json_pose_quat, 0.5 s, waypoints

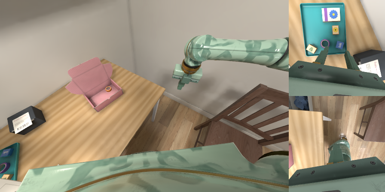R 428 -227 211, 1 0 -100, -39 -92 0, 0. L 236 680 111, -8 35 -93, 99 16 -2, 52. Base. Head -6 57. Camera 135 -8 603, 55 -6 -83, -11 -99 0
{"right": {"position": [0.428, -0.227, 0.211], "rotation": [0.000, -0.980, 0.198, -0.004], "gripper": 0.000}, "left": {"position": [0.236, 0.680, 0.111], "rotation": [0.147, -0.638, -0.748, -0.112], "gripper": 0.052}, "base": [0.000, 0.000, 0.000], "head": [-0.113, 0.987]}

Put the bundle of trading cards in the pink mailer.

{"left": {"position": [0.165, 0.802, 0.092], "rotation": [0.172, -0.539, -0.817, -0.111], "gripper": 0.053}}
